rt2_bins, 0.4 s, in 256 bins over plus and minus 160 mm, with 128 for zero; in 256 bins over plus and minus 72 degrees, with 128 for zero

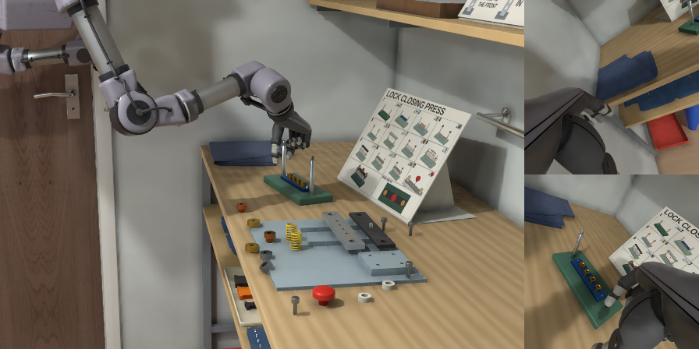R 538 -294 137, -3 10 -99, 91 41 1, 33, tips 15 11 125, 23 75 126, 5 43 75, -11 40 66, -27 38 59. L 320 340 175, 0 0 -100, -100 0 0, 96, tips 15 12 123, 26 -105 124, 5 -106 125, -16 -106 122, -40 -102 103. Base. Camera -332 -1855 589, 44 86 -27, 89 -46 1

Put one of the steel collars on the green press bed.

0 84 63 124 133 132 118 196 128 129 127 127 125 127 128 128 128 128 128 128 128 128 128 128 128 128 128 128 128 0 128 128 128 128 128 128 128 128 128 128 128 128 128 128 128 128 128 128
